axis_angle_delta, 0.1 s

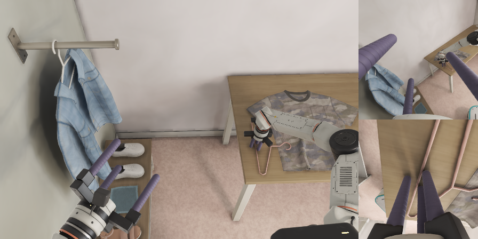R 642 -499 12, 0 0 -100, 54 -84 0, 30. L 440 184 761, 55 -83 -7, -83 -54 -12, 116. Camera 112 235 1348, 52 -28 -80, -48 -88 -1

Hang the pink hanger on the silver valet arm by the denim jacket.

right position: 1.6 3.0 0.0; rotation: 0.53 -0.77 0.35 0.2
left position: 0.0 0.0 0.0
